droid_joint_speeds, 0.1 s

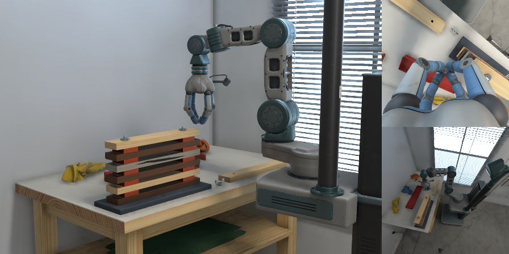R joints 19 -28 -6 111 -1 75 -63, 508 -9 1069, 0 0 -100, 30 95 0, 13, tips 0 -16 157, 15 0 157, 0 16 157, -16 0 157. Torso joints 591. Base. Camera -646 1482 1337, 62 -77 -16, -78 -62 0

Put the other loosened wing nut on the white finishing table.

[0.22, 0.17, 0.18, 0.50, -0.05, -0.68, 0.27, 1.00, 0.000, 0.014, -0.014, -0.015, 0.000, -0.005, -0.005, -0.015, -0.005, 0.010, 0.000, -0.006, 0.000, 0.000, 0.000, 0.00]
